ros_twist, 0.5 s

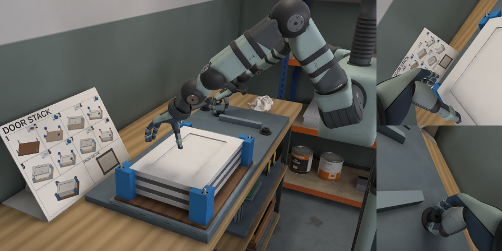R 616 -342 41, 1 0 -100, 87 49 1, 27, tips 13 19 104, 20 59 105, 5 59 105, -8 34 55. L 516 373 216, 0 0 -100, -99 12 0, 81, tips 13 10 103, 18 -89 104, 3 -90 105, -11 -90 102. Base. Camera 35 1260 716, 38 -83 -41, -90 -43 3

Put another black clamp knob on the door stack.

right_twist: {linear: {x: 0.000, y: 0.000, z: 0.042}, angular: {x: 0.00, y: 0.00, z: 0.00}}
right_gripper: {position: 0.009}
right_thumb: {thumb_x: 0.000, thumb_y: 0.005, thumb_z: -0.001}
right_index: {index_x: 0.000, index_y: -0.005, index_z: -0.001}
right_middle: {middle_x: 0.000, middle_y: -0.005, middle_z: -0.001}
right_ring: {ring_x: 0.001, ring_y: 0.000, ring_z: -0.006}
left_twist: {linear: {x: 0.000, y: 0.000, z: 0.000}, angular: {x: 0.00, y: 0.00, z: 0.00}}
left_gripper: {position: 0.080}
left_thumb: {thumb_x: 0.000, thumb_y: 0.000, thumb_z: 0.000}
left_index: {index_x: 0.000, index_y: 0.000, index_z: 0.000}
left_middle: {middle_x: 0.000, middle_y: 0.000, middle_z: 0.000}
left_ring: {ring_x: 0.000, ring_y: 0.000, ring_z: 0.000}
cmd_vel: {linear: {x: 0.000, y: 0.000}, angular: {z: 0.000}}
